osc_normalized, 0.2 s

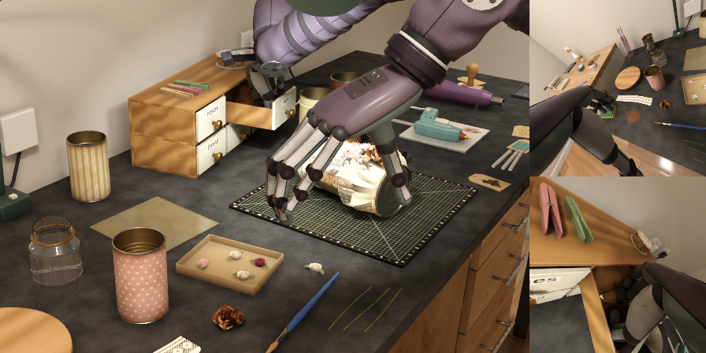R 518 -768 77, -14 -5 -99, 10 -99 3, 7, tips 16 25 121, 16 59 123, 7 35 80, -8 33 70, -22 32 63. L 558 -79 239, 0 0 -100, -100 0 0, 114, tips 15 24 137, 21 -109 141, 4 -109 141, -13 -110 136, -28 -111 118. Camera 767 573 583, -17 -89 -42, -98 18 2

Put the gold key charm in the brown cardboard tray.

[0.002, 0.001, -0.009, 0.000, 0.000, 0.000, 0.87, 0.000, 0.000, 0.000, 0.000, 0.000, 0.000, 0.000, 0.000, 0.000, 0.000, 0.000, 0.000, 0.000, 0.000, 0.000, 0.000, 0.000, 0.000, 0.000, 0.000, 0.000, -1.00, 0.000, 0.000, 0.000, 0.000, 0.000, 0.000, 0.000, 0.000, 0.000, 0.000, 0.000, 0.000, 0.000, 0.000, 0.000]
